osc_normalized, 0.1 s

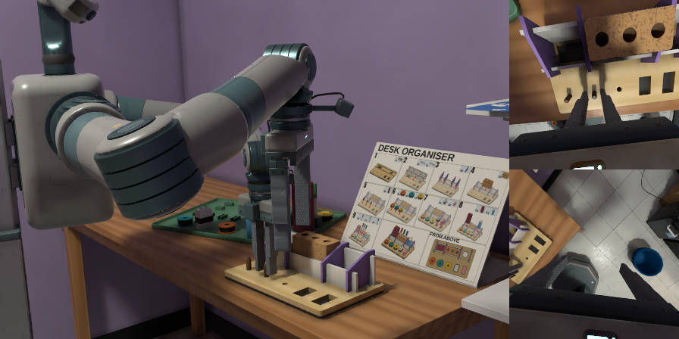R 349 -481 971, 0 0 -100, -63 -78 0, 128. L 455 -94 763, 0 0 -100, 30 -95 0, 30. Base. Camera -61 -1362 1269, 36 91 -20, 93 -37 -4

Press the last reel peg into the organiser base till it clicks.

[0.000, 0.000, 0.000, 0.000, 0.000, 0.000, -1.00, 0.030, 0.041, 0.117, 0.000, 0.000, 0.000, 0.54, 0.000, 0.000, 0.000]
